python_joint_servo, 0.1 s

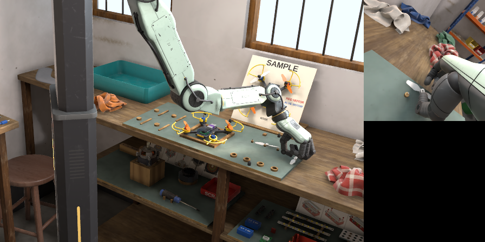R joints -13 21 67 -35 -71 68, 687 34 20, 2 -2 -100, 67 -74 3, 11, tips 22 35 129, 24 77 130, 8 53 89, -13 48 80. Torso joints 766. Base. Camera -202 -1378 838, 27 88 -40, 96 -27 6
arm.servo_j([-0.226, 0.364, 1.178, -0.613, -1.240, 1.179])
arm.gripper.move(0.011)
arm.move_thumb(0.022, 0.035, 0.129)
arm.move_index(0.024, 0.077, 0.130)
arm.move_middle(0.008, 0.053, 0.089)
arm.move_ring(-0.013, 0.048, 0.080)
torso.move(0.766)
base.move(0.000, 0.000, 0.000)

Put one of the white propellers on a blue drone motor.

arm.servo_j([-0.226, 0.365, 1.160, -0.617, -1.224, 1.192])
arm.gripper.move(0.010)
arm.move_middle(0.008, 0.052, 0.089)
